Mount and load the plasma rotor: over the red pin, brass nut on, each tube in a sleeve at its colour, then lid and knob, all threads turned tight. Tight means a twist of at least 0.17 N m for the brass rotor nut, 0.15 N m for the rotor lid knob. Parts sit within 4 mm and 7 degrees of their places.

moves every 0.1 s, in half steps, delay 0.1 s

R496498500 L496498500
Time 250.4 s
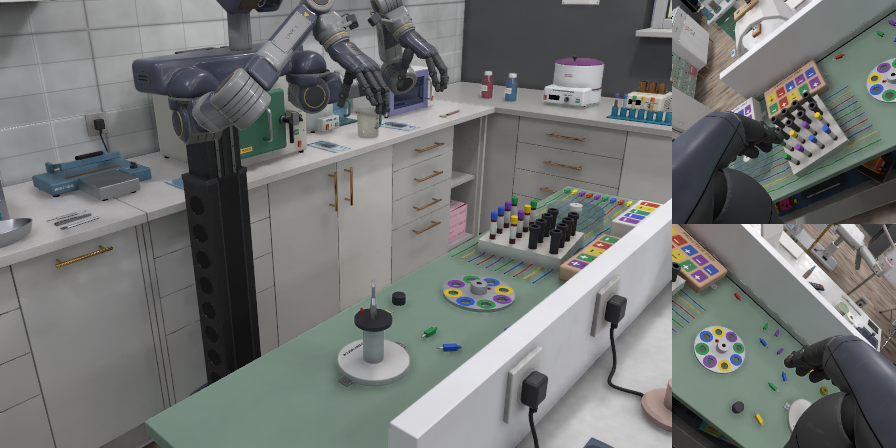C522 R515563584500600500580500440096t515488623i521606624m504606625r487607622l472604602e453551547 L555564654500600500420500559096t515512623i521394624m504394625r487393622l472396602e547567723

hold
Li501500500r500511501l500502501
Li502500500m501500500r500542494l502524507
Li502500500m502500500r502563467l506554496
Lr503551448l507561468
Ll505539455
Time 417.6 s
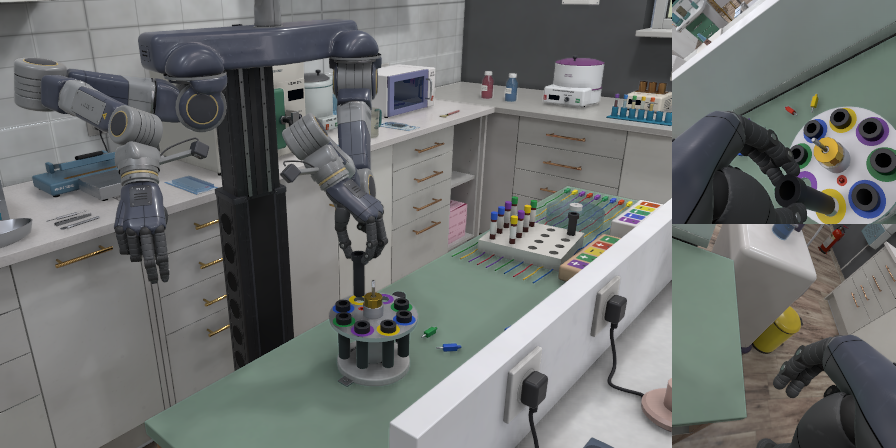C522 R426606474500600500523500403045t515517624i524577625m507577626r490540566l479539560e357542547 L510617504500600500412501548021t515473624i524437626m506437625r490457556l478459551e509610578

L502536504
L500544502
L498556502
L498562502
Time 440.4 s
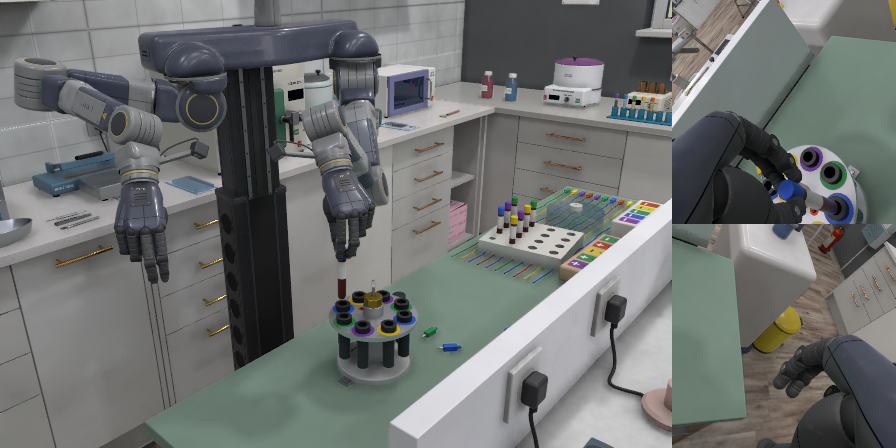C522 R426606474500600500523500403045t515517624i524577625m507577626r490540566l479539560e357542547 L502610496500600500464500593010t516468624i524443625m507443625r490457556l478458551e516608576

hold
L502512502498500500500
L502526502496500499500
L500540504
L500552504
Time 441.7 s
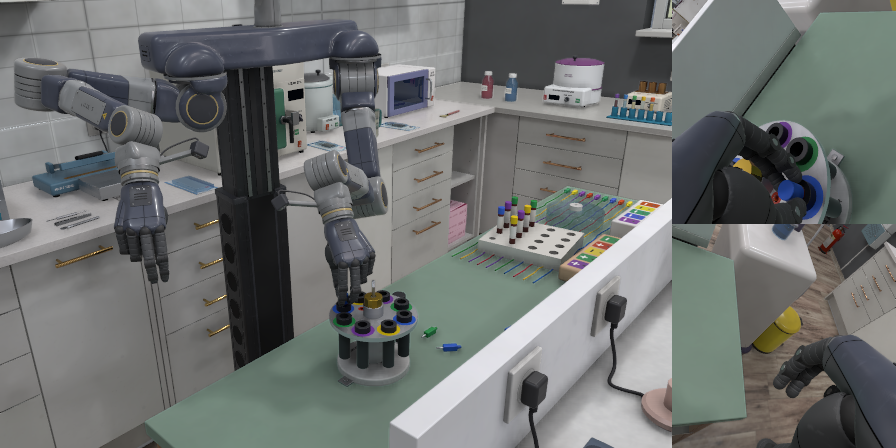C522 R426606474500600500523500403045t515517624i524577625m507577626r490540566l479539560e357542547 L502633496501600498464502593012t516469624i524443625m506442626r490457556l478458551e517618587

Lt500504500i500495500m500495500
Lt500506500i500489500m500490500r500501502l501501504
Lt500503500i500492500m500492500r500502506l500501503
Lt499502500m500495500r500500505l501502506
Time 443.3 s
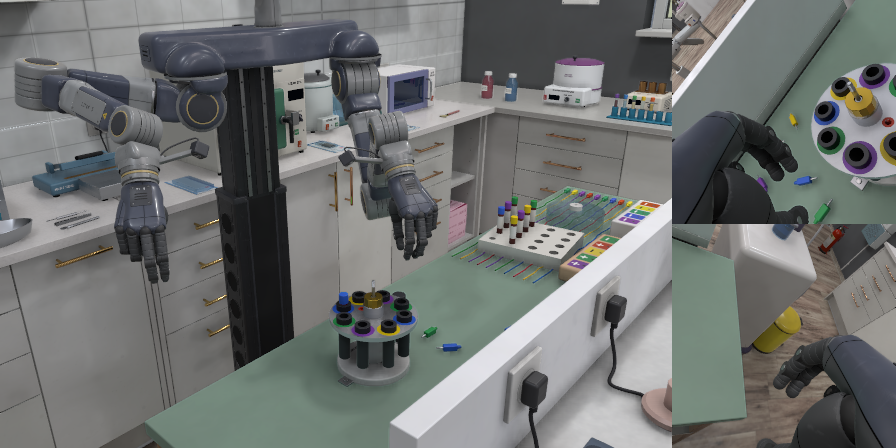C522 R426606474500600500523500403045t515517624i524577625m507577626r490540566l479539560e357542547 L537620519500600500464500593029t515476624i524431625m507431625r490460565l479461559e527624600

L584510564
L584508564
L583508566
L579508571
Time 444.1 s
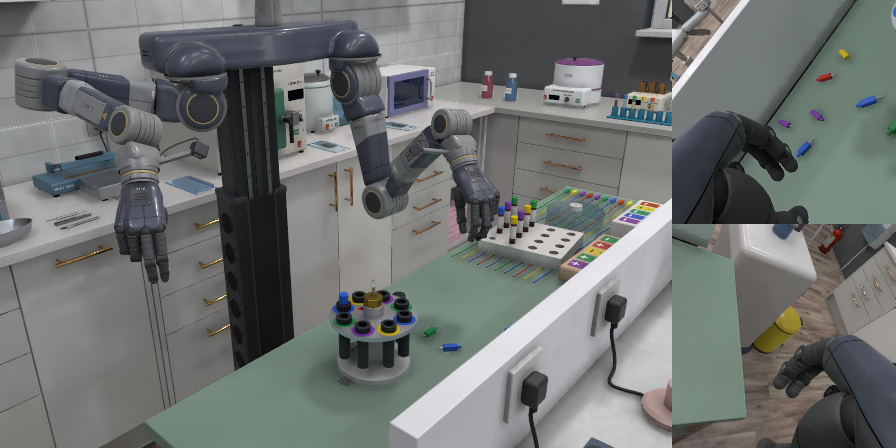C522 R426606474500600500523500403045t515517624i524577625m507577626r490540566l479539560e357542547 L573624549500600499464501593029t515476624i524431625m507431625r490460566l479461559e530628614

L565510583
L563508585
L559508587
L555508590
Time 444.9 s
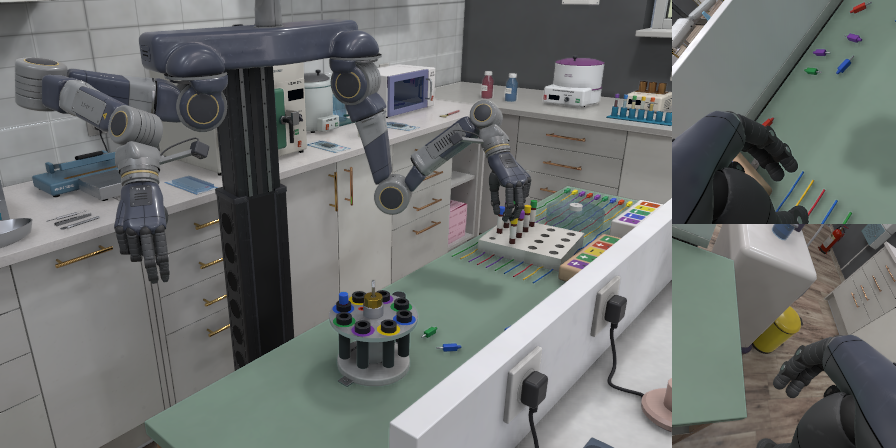C522 R426606474500600500523500403045t515517624i524577625m507577626r490540566l479539560e357542547 L600628588500600499464501593029t515476624i524431625m507431625r490460566l479461559e538627620

L549508585
L544508575
L531514557
L516524532
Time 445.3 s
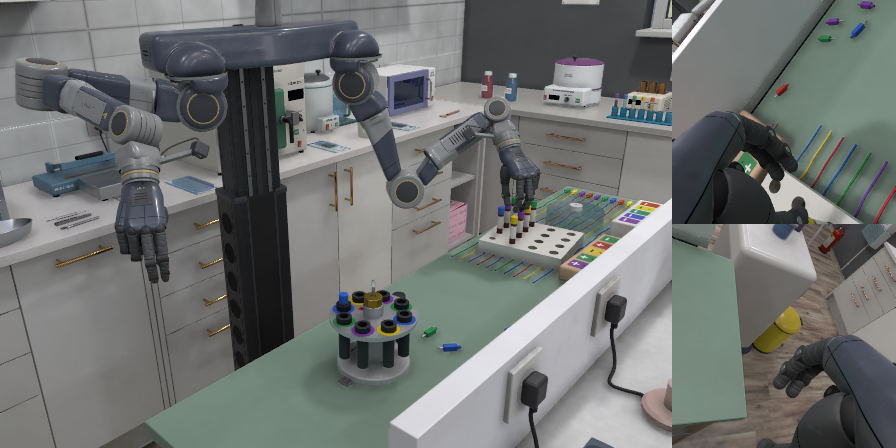C522 R426606474500600500523500403045t515517624i524577625m507577626r490540566l479539560e357542547 L610630605500600499464501593029t515476624i524431625m507431625r490460566l479461559e545624624

L506520513
hold
hold
hold
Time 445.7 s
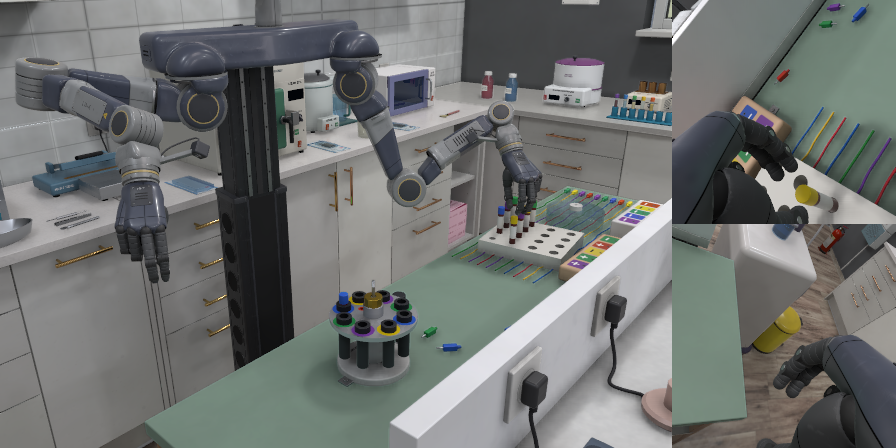C522 R426606474500600500523500403045t515517624i524577625m507577626r490540566l479539560e357542547 L612634608500600500464500593029t515476624i524431625m507431625r490460566l479461559e544625624

hold
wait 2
L498500500
hold
hold
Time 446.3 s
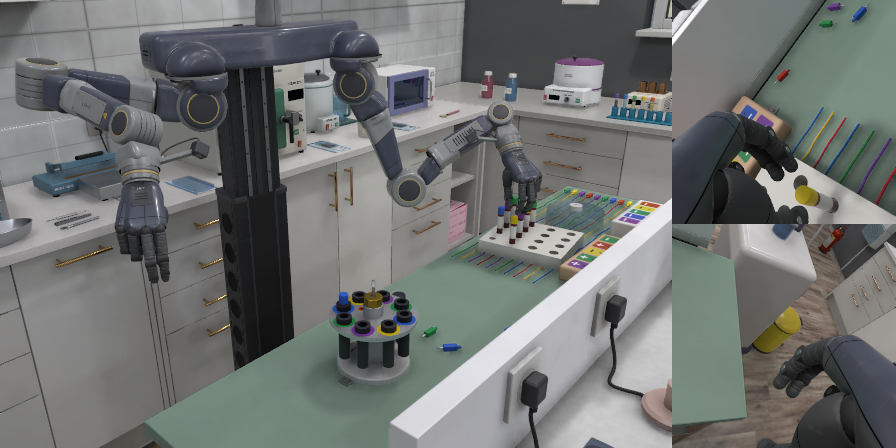C522 R426606474500600500523500403045t515517624i524577625m507577626r490540566l479539560e357542547 L612634607500600500464500593029t515476624i524431625m507431625r490460566l479461559e544625624

L498502502
L498518502
L498532502t500495500i500504500m500505500
L498532502i500505500
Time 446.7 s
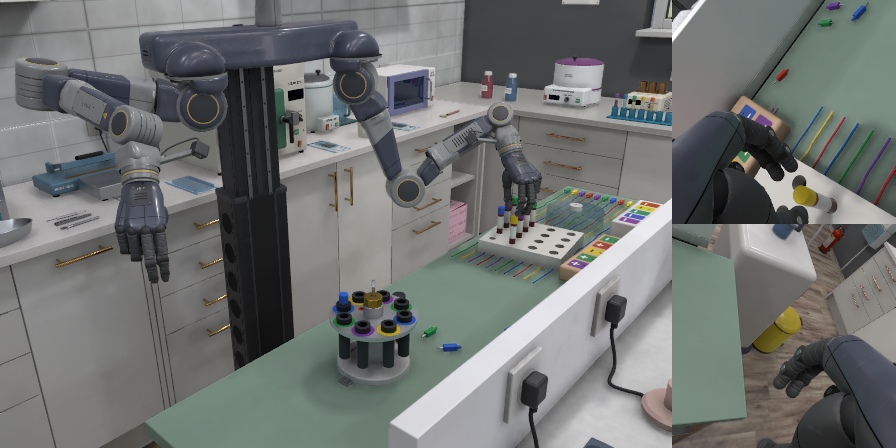C522 R426606474500600500523500403045t515517624i524577625m507577626r490540566l479539560e357542547 L611637607500600500464500593029t515476624i524432625m507431625r490460566l479461559e542626624

L500526502t500495500i500505500m500505500
L500514502t500495500i500505500m500505500
L498504502t500496500i500505500m500505500
Lt500495500i500505500m500506500
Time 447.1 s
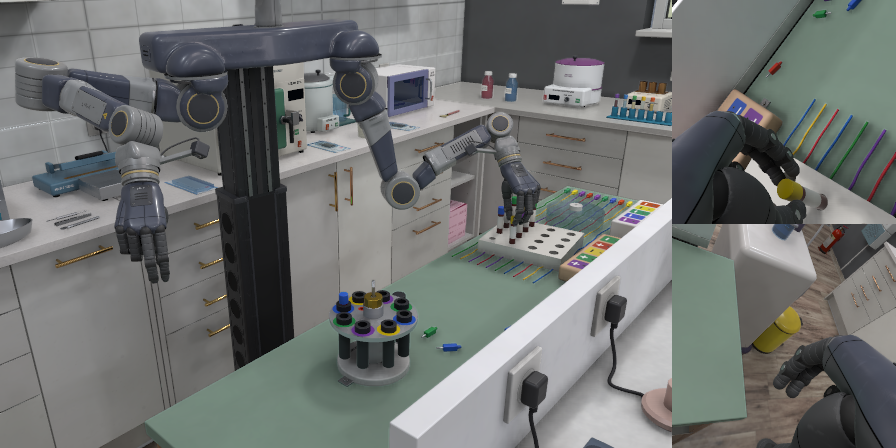C522 R426606474500600500523500403045t515517624i524577625m507577626r490540566l479539560e357542547 L612641607500600500464500593016t515469625i524438625m507438626r490460566l479461559e540627625

Lt500495500i500505500m500506500
L500494502t500500499i500505500m500501500
L500468502t500497499i499501500m500502499
L496442497t500492498i499502499m499504498r500500499
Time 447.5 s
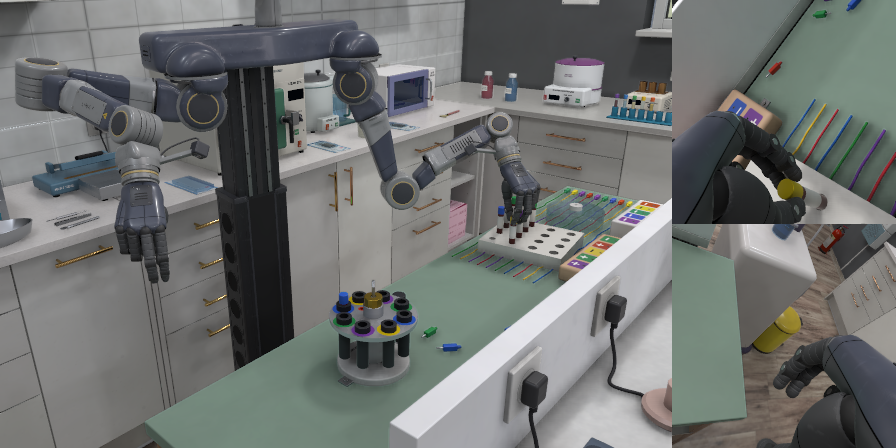C522 R426606474500600500523500403045t515517624i524577625m507577626r490540566l479539560e357542547 L611640607500600500464500593012t515469625i524443626m507441626r490460566l479461559e541626624

L478440470500502500500t501487496i499503498m499506497r500500497l500500497
L459452443500504500500t501489497
L447466426500506500500m500505498r500500497
L442478419500506500500t501492498r500500497l501499498
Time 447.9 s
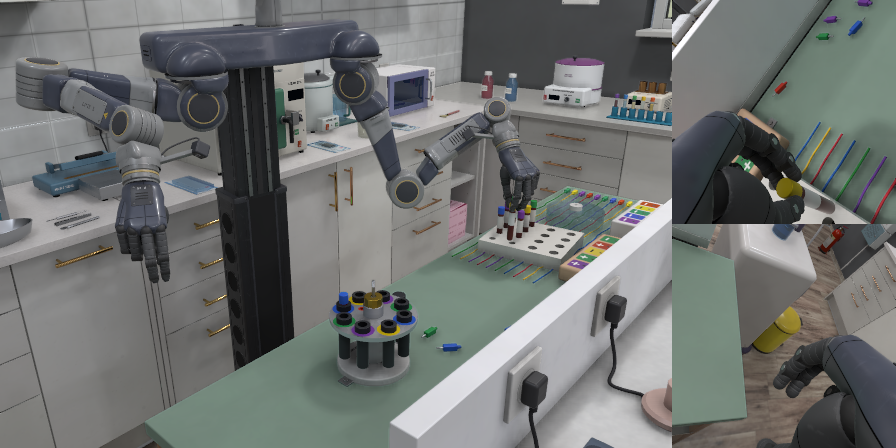C522 R426606474500600500523500403045t515517624i524577625m507577626r490540566l479539560e357542547 L605628599500600500465500594010t515466624i524442625m506441626r490460563l479460557e541626621

L439482417500506502500l501499498
L441482417500508502500t500491498r500500497l501499498
L441482417498508500500l500500498
L442484419498506500500r500499497l500500498
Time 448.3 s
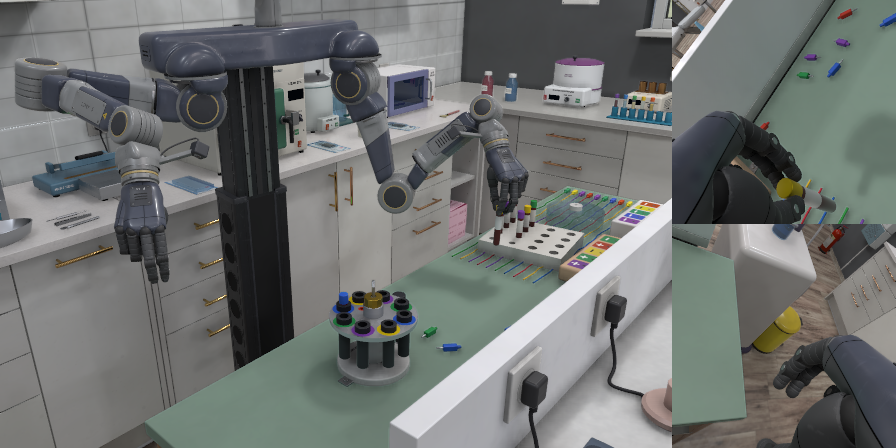C522 R426606474500600500523500403045t515517624i524577625m507577626r490540566l479539560e357542547 L592624579500600501471499596010t515467625i524442625m506441626r490460560l479459554e536627618

L440482419500506500500
L439482417500506500500
L441482417498506500500r500499499l500499499
L441482417498508500500
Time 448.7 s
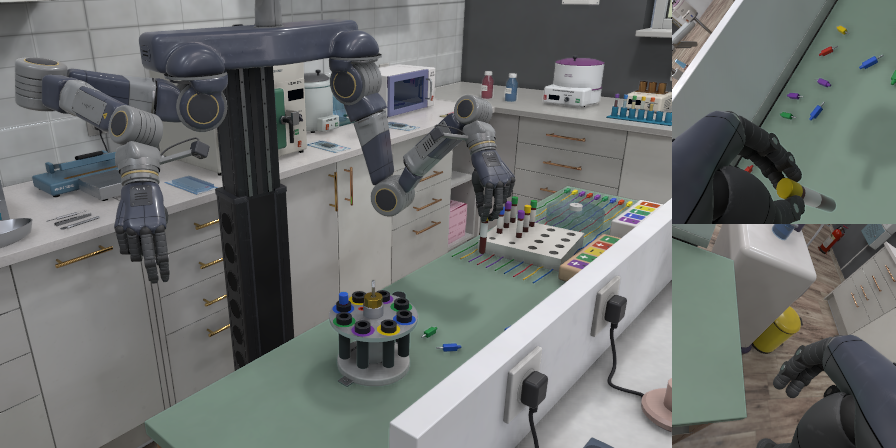C522 R426606474500600500523500403045t515517624i524577625m507577626r490540566l479539560e357542547 L579620560500600501475499597010t515467625i524442625m506441626r490459558l479459552e534626613

L441482417498508500500
L442482419498506500500r499499499
L442482419500506500500
L442482419500506500500
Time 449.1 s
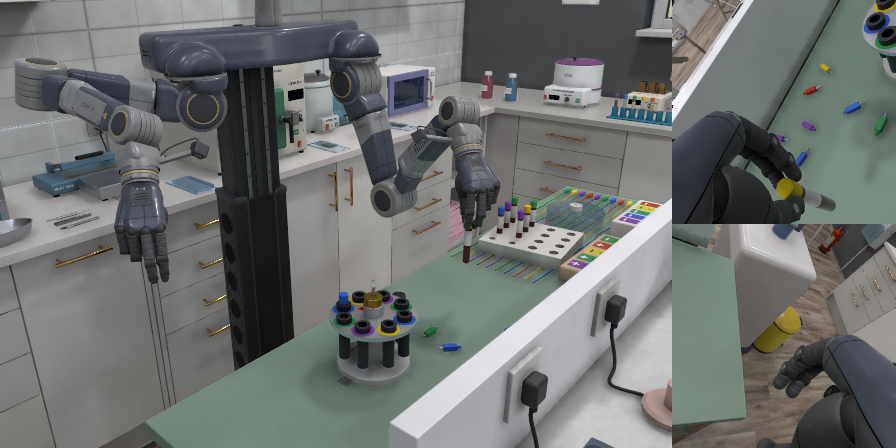C522 R426606474500600500523500403045t515517624i524577625m507577626r490540566l479539560e357542547 L565617541500600500480500598010t515467625i524442625m506441626r490458557l478458552e535624605

L442482419498506500500
L442482419498506500500
L442480419498508500500
L442480419498508500500r500499500
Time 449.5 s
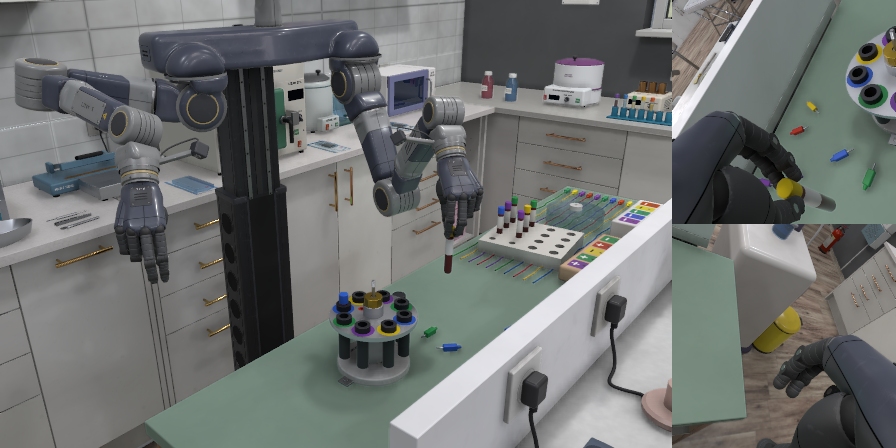C522 R426606474500600500523500403045t515517624i524577625m507577626r490540566l479539560e357542547 L552613522500600501485499599010t515467625i524442625m506441626r490458556l478458552e535618594

L442482419500506500500t500490497i499505499m500506498l500500499
L442482419500506500500t500489496i499505498m500506497r500499499
L442480419498506500500t501488496i499506498m500507497
L442480419498506500500
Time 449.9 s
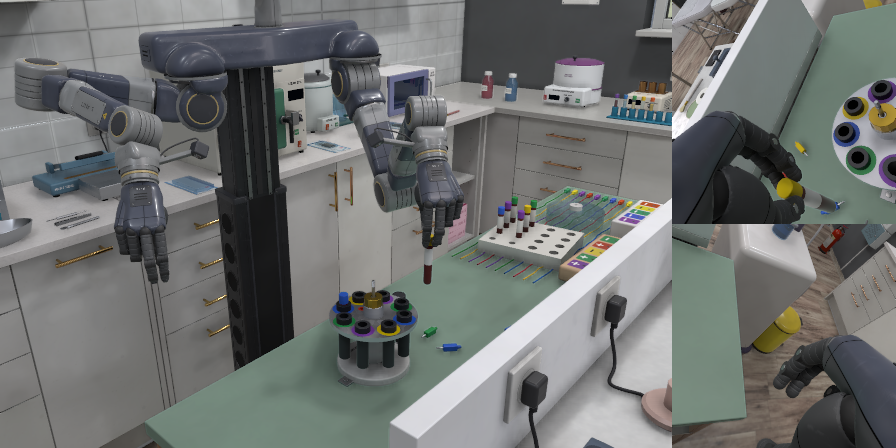C522 R426606474500600500523500403045t515517624i524577625m507577626r490540566l479539560e357542547 L539609502500600501490499600010t515466624i524442625m507441626r490457556l478458551e533610581

L442482419498508500500m499507497
L444484420498506500500
L449492430498506500500
L459504443
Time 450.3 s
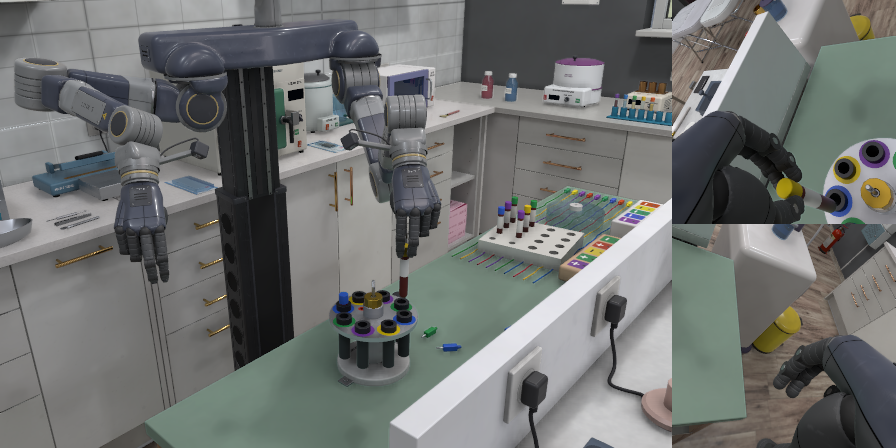C522 R426606474500600500523500403045t515517624i524577625m507577626r490540566l479539560e357542547 L526605484500600501495499600009t515466624i524442625m506441626r490457556l478458551e528599570

L476520467496502500500
L493528489
L502520502t500490497i499504498m500506497
L503506506t500492498i499504499m500505498
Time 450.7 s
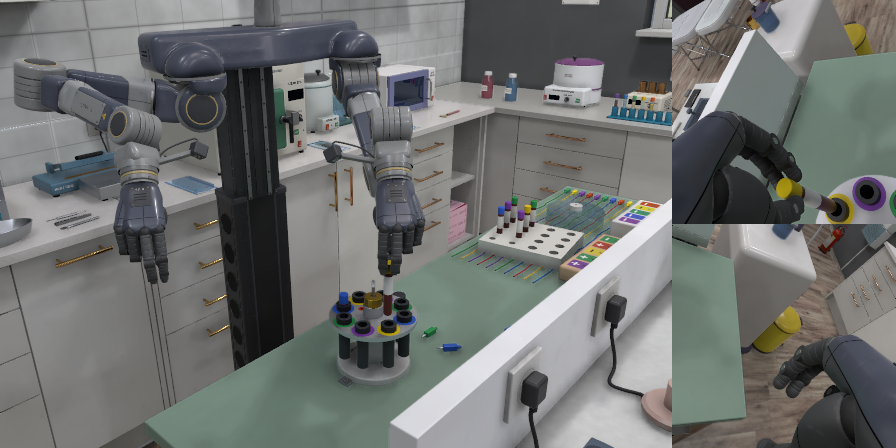C522 R426606474500600500523500403045t515517624i524577625m507577626r490540566l479539560e357542547 L521610477500600500497500600009t515466624i524442625m506442626r490457556l478458551e526598570

hold
Lt500491498
L500498502
hold
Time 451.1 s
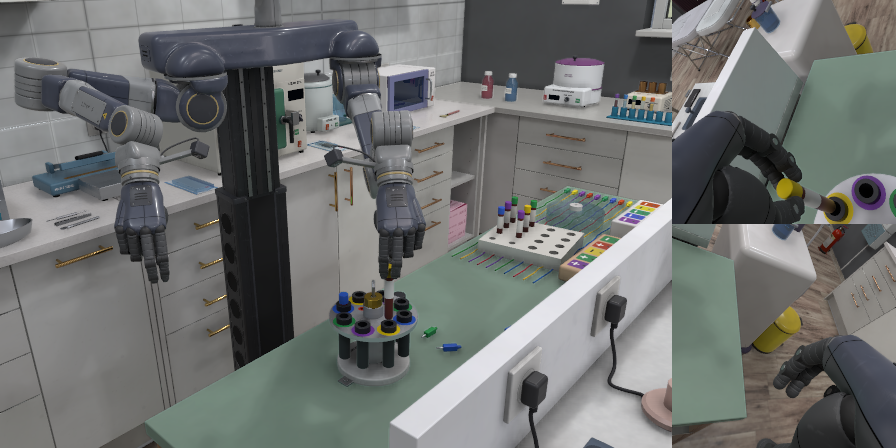C522 R426606474500600500523500403045t515517624i524577625m507577626r490540566l479539560e357542547 L521610477500600500497500600010t515467625i524442625m506441626r490457556l478458551e526599570

L500506504
L500518504
L500532504
L500546504
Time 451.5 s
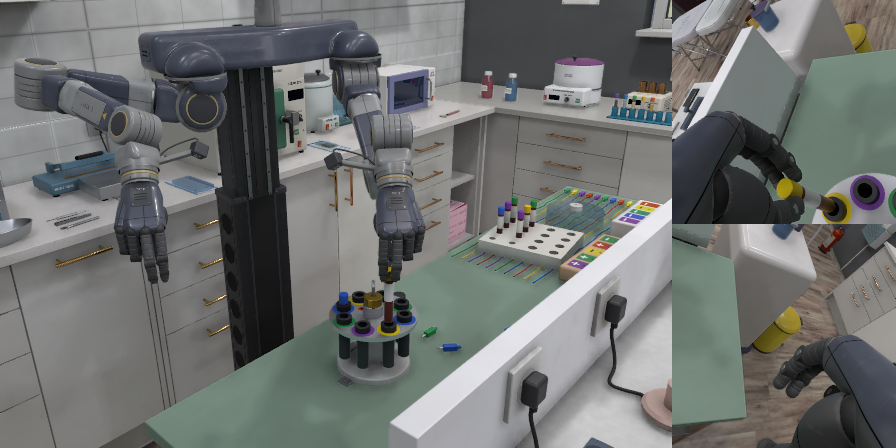C522 R426606474500600500523500403045t515517624i524577625m507577626r490540566l479539560e357542547 L521613477500600500497500600010t515467625i524442625m506441626r490457556l478458551e526601571

L500558504
L500570504
L502568504
L502552504
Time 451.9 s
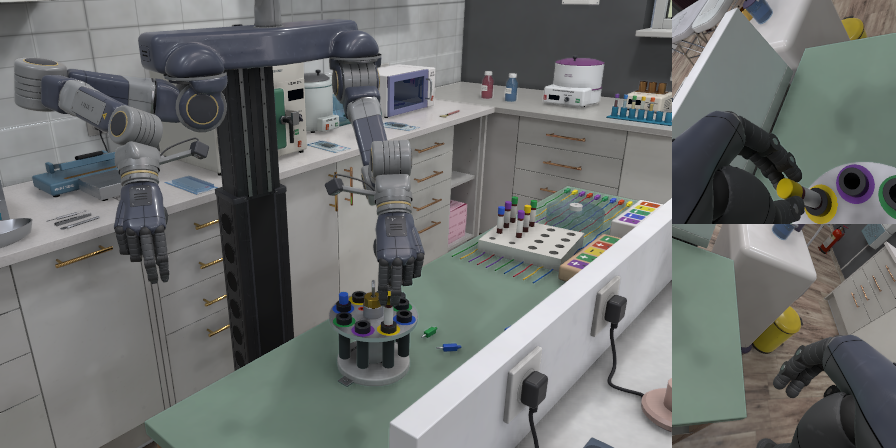C522 R426606474500600500523500403045t515517624i524577625m507577626r490540566l479539560e357542547 L521627477500600500497500600010t515467625i524442625m506441626r490457556l478458551e525606576

L500530504500500500500t500495499i499502499m500503499
L500514504t500499500i500501500m500501500
Lt500501500i500498500m500498500
L500500504t500503500i500497500m500497500
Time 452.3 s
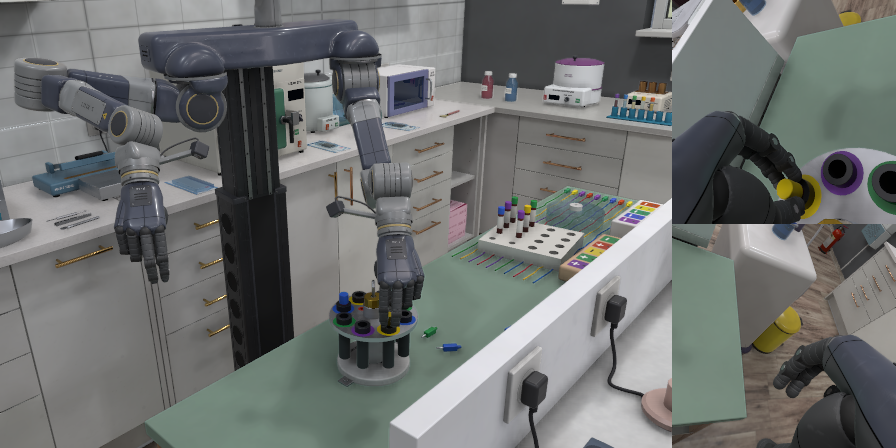C522 R426606474500600500523500403045t515517624i524577625m507577626r490540566l479539560e357542547 L521633477500600500497500600011t515468625i524442626m506441626r490457556l478458551e525608577

Lt500504500i500496500m500496500
Lt500507500i500492500m500492500r500501502l500501501
Li500492500m500491499r501503503l501503503
Lt500504499r500501505l501502505
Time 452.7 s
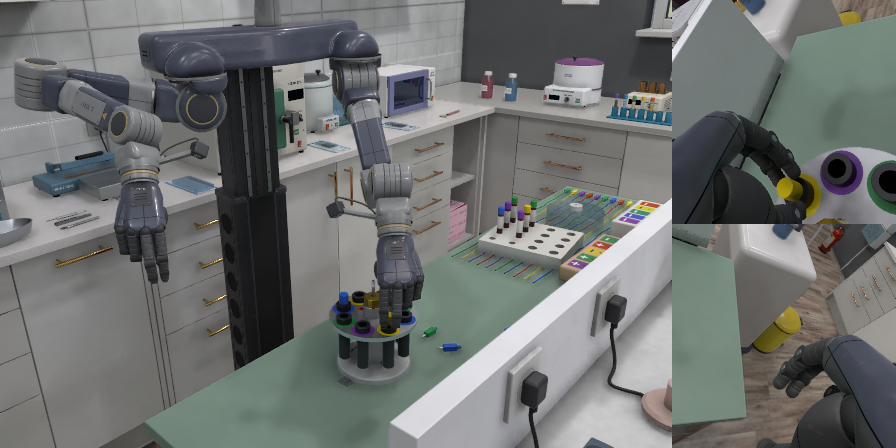C522 R426606474500600500523500403045t515517624i524577625m507577626r490540566l479539560e357542547 L521634477500600500497500600023t515473625i524436625m506434626r490458557l478459551e525608577

Lm500498500r500501503
L500496504r499499505
Lm500501500r500501505l500499503
Lr500501505
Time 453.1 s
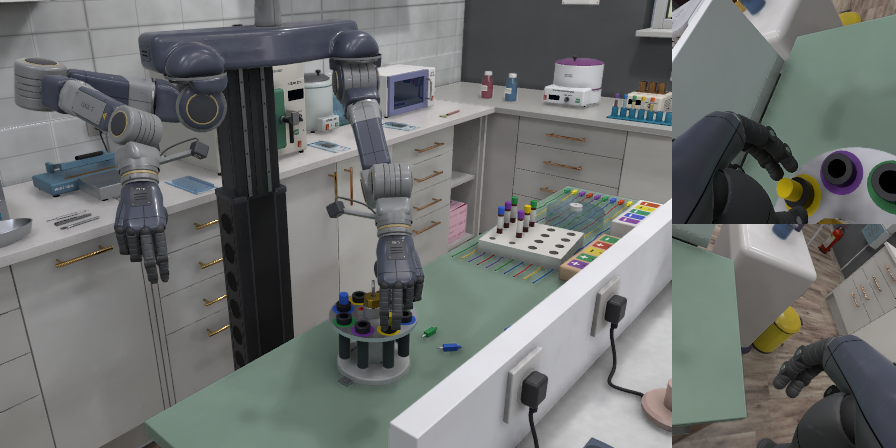C522 R426606474500600500523500403045t515517624i524577625m507577626r490540566l479539560e357542547 L521634477500600500497500600030t515476624i524432625m506431626r490459562l478461556e525608577

L500498504l500500502
hold
Ll501500501
L503492506l501500501
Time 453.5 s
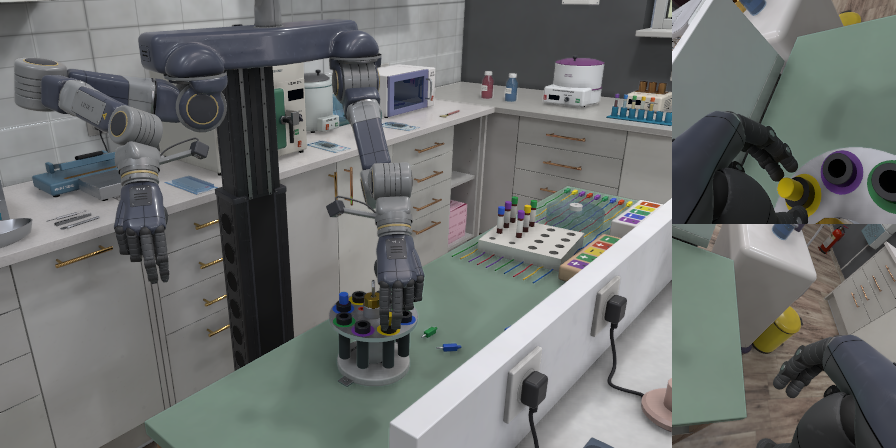C522 R426606474500600500523500403045t515517624i524577625m507577626r490540566l479539560e357542547 L521633477500600500497500600029t515476624i524431625m506431625r490460566l478460558e525608577

L507466511
L517448524500498500500l500501501
L537460554500496500500
L556486580500494500500
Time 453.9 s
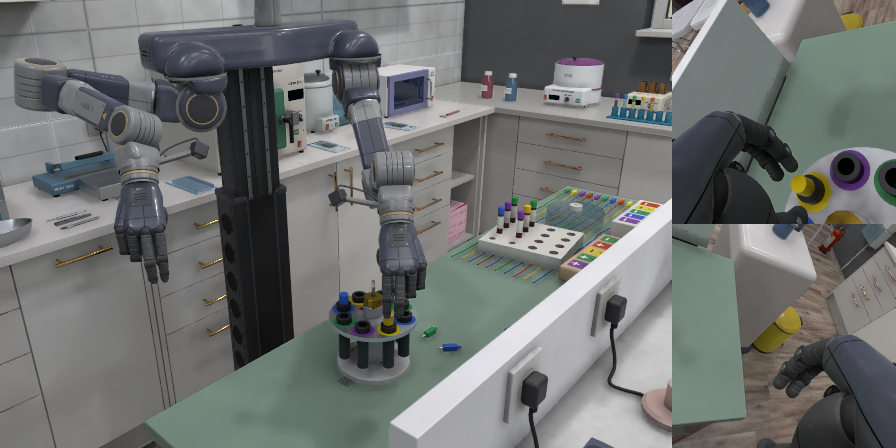C522 R426606474500600500523500403045t515517624i524577625m507577626r490540566l479539560e357542547 L524626481500600500496500600029t515476624i524431625m506431625r490460566l479461559e527609579

L566498591500492500500
L568502592500492500500
L566504591502492500500
L565504589502492500500
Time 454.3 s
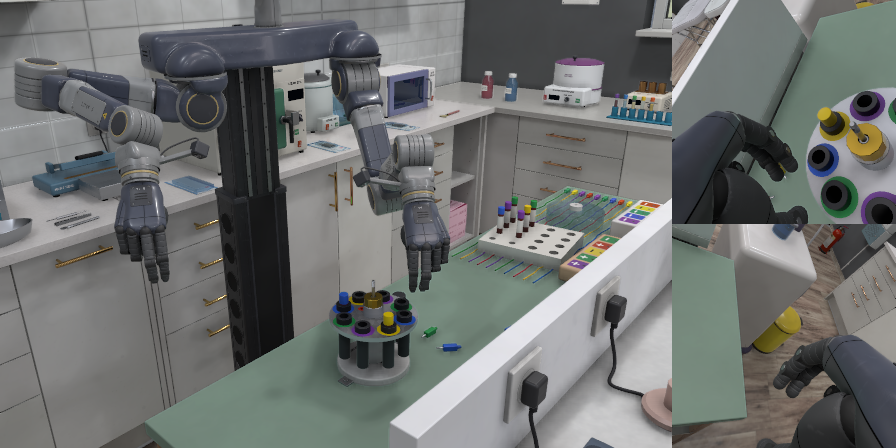C522 R426606474500600500523500403045t515517624i524577625m507577626r490540566l479539560e357542547 L538626500500600499490501599029t515476624i524431625m506431625r490460566l478461560e531619592

L566504591500492500500
L566504591500494500500
L566504591502494500500
L566504591502492502500
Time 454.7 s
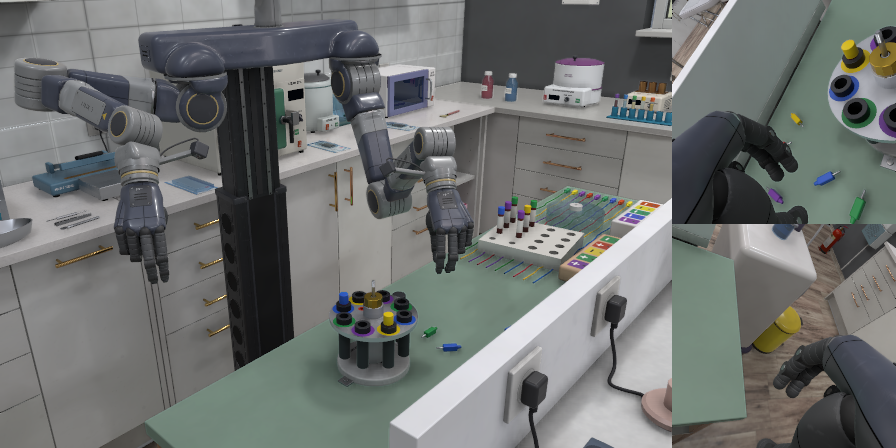C522 R426606474500600500523500403045t515517624i524577625m507577626r490540566l479539560e357542547 L553626520500600499484501599029t515476624i524431625m506431625r490460566l478461560e531624604

L566502591502492500500
L565502589502492500500
L565504589500492500500
L564504591500492500500
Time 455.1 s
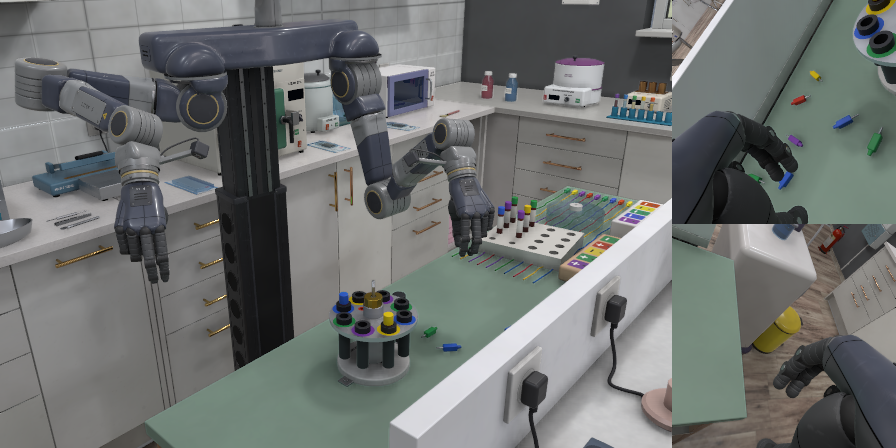C522 R426606474500600500523500403045t515517624i524577625m507577626r490540566l479539560e357542547 L568627539500600500478500598029t515476624i524431625m506431625r490460566l478461560e530627612

L562502591502492500500
L560502593502492500500
L558502596500492500500
L554504596500492500500
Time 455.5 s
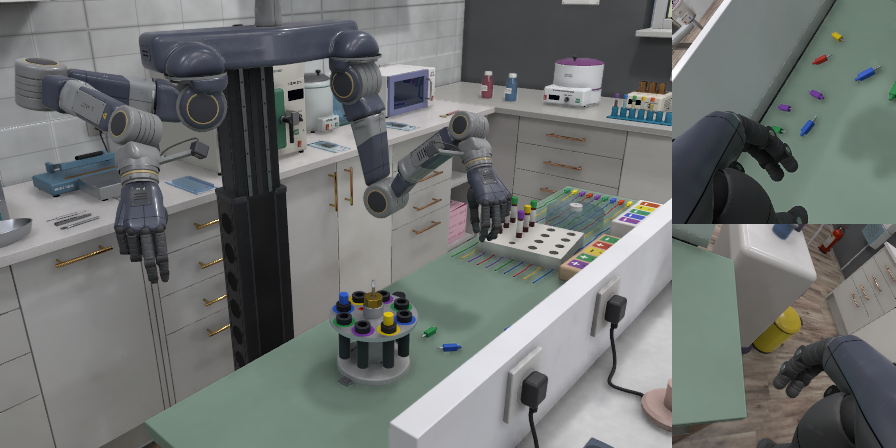C522 R426606474500600500523500403045t515517624i524577625m507577626r490540566l479539560e357542547 L581628560500600500472500596029t515476624i524431625m506431625r490460566l478461560e531629618

L550504597500492500500
L548502599500492500500
L545502601502492500500
L541502602502492500500
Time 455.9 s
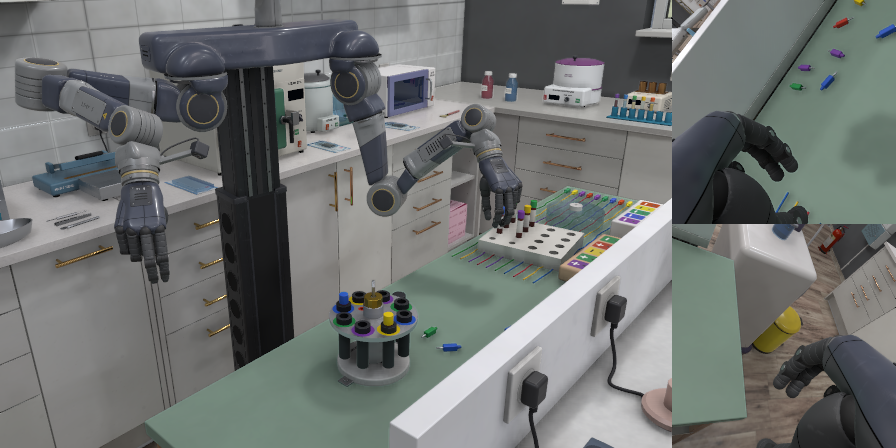C522 R426606474500600500523500403045t515517624i524577625m507577626r490540566l479539560e357542547 L592629581500600499466501594029t515476624i524431625m506431625r490460566l478461560e533629621

L539504602500492500500
L537504604500492500500
L535502605502492500500
L535502603502494500500
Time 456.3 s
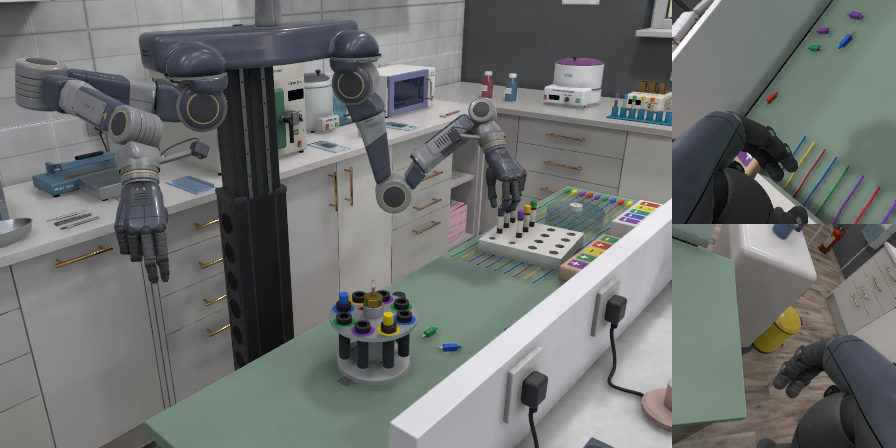C522 R426606474500600500523500403045t515517624i524577625m507577626r490540566l479539560e357542547 L601630604500600500460501592029t515476624i524431625m506431625r490460566l478461560e538627624

L532504593500494500500
L526506577500494500500
L517516552
L507522527502498500500
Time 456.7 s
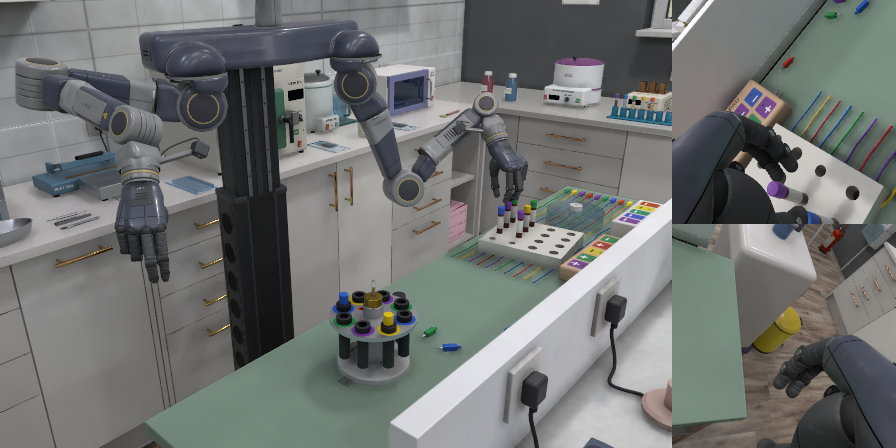C522 R426606474500600500523500403045t515517624i524577625m507577626r490540566l479539560e357542547 L608631623500600499456501590029t515476624i524431625m506431625r490460566l478461560e543625628

L501514510
hold
hold
hold
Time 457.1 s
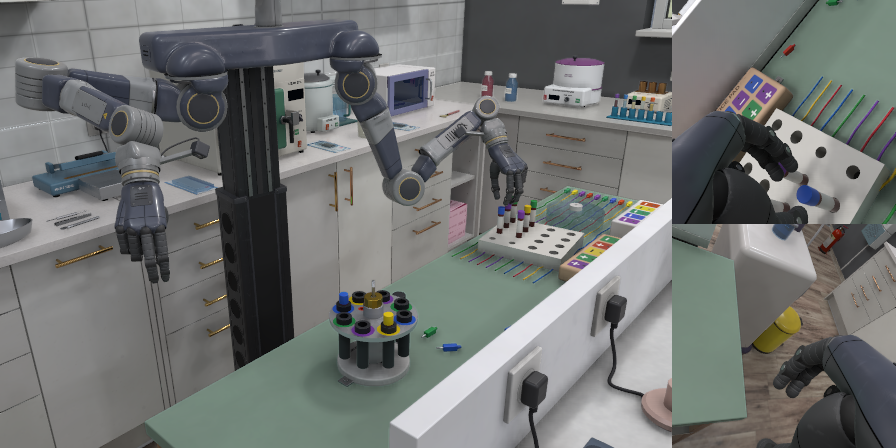C522 R426606474500600500523500403045t515517624i524577625m507577626r490540566l479539560e357542547 L608634625500600500456500590029t515476624i524431625m506431625r490460566l478461560e543626628

hold
hold
L498502500
hold
hold
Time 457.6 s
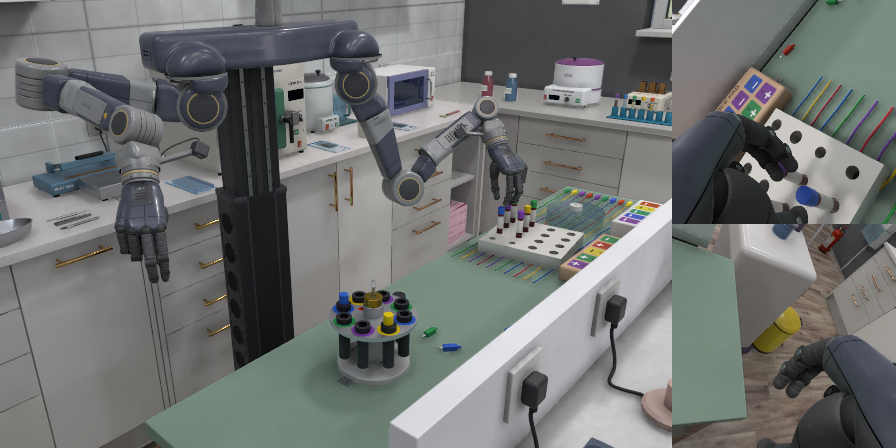C522 R426606474500600500523500403045t515517624i524577625m507577626r490540566l479539560e357542547 L608634625500600500456500590029t515476624i524431625m506431625r490460566l478461560e542626628

L498502502
L498516502
L498530502t500497500i500505500m500504500
L498532502t500496500m500505500
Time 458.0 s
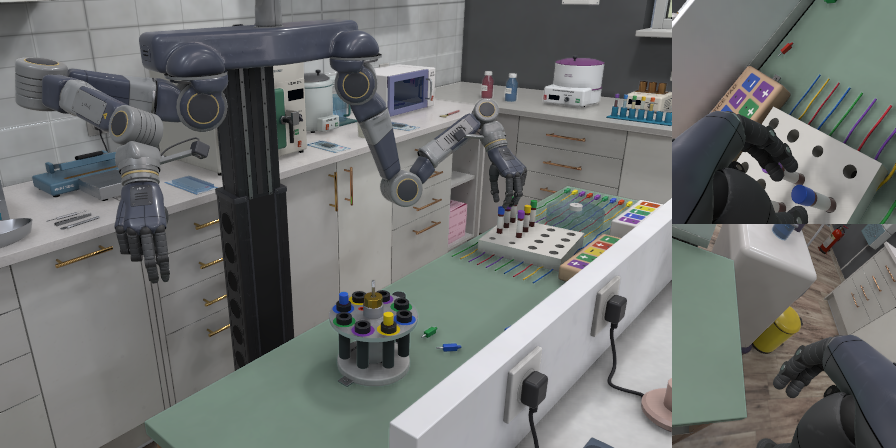C522 R426606474500600500523500403045t515517624i524577625m507577626r490540566l479539560e357542547 L608638625500600500456500590028t515475624i524432625m506432625r490460566l478461560e540627628

L498526502t500496500i500506500m500505500
L500516502t500496500i500506500m500505500
Lt500497500i500506500m500505500
Lt500496500i500506500m500505500
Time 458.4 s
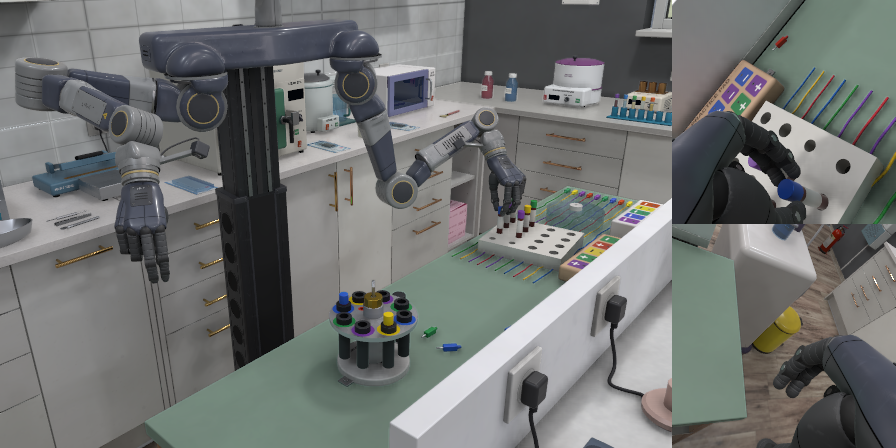C522 R426606474500600500523500403045t515517624i524577625m507577626r490540566l479539560e357542547 L608641625500600500456500590016t515470624i524440626m506439625r490460566l478461560e538627628

Lt500496500i499506500m500505500
Lt500499500i499506500m500505500
Lt500501500i499501499m500505500
Lt501495499i499503499m500501499
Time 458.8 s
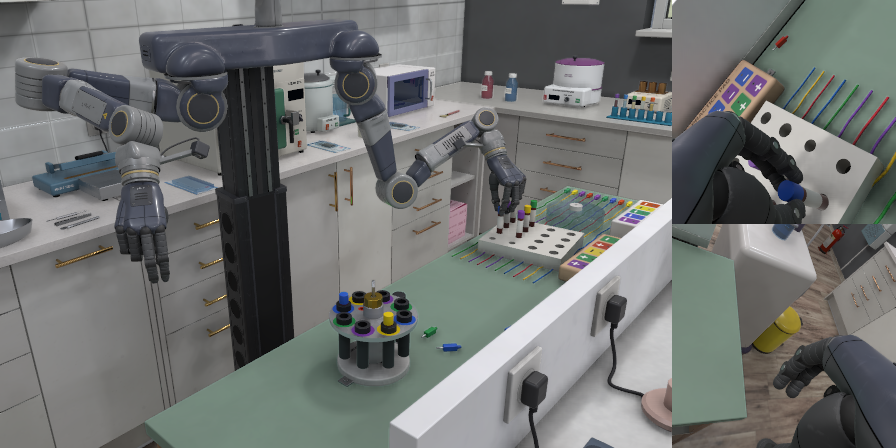C522 R426606474500600500523500403045t515517624i524577625m507577626r490540566l479539560e357542547 L608641625500600500456500590012t514471625i524445626m506444626r490460566l478461560e538627628

Lt501488497i499504498m500501498r500500498l501499498
Lt501486496i499505498m500501498r500500497
Lt501491497l501500497
Lt501492498m500504498r500500497l501500497
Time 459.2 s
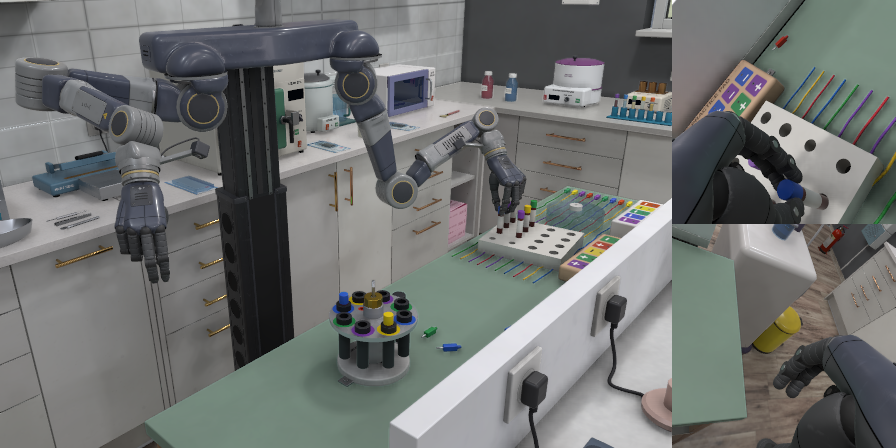C522 R426606474500600500523500403045t515517624i524577625m507577626r490540566l479539560e357542547 L608641625500600500456500590010t514468624i524443626m507442625r490460564l479460558e538627628

L498494502r500500497
L498466502r500500497l500500498
L498440496t502491498r500500497l500500498
L490442465l500500498
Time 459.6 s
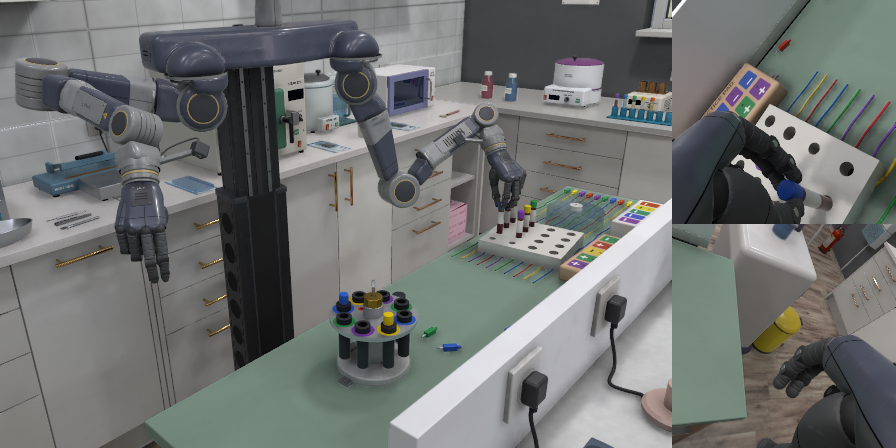C522 R426606474500600500523500403045t515517624i524577625m507577626r490540566l479539560e357542547 L608634624501600500456500590010t514468624i524444626m507443625r490460560l479461554e541626628

L480456432r500499497l500499498
L473470411l500499498
L470480403
L468484401r500499498l500499499
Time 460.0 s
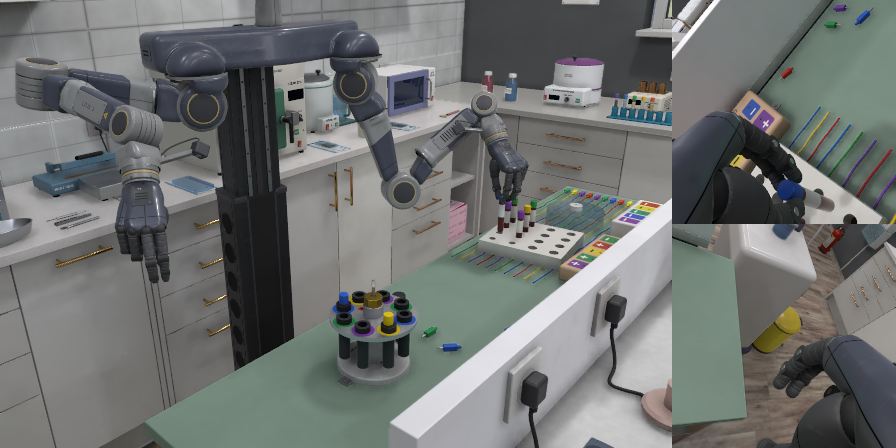C522 R426606474500600500523500403045t515517624i524577625m507577626r490540566l479539560e357542547 L603627606500600501456499590010t515468624i524444626m507443625r490459558l478459552e539627624

L470484401
L470484403
L466484403498500500500t501490497r499498499l500499499
L464484404i499506498
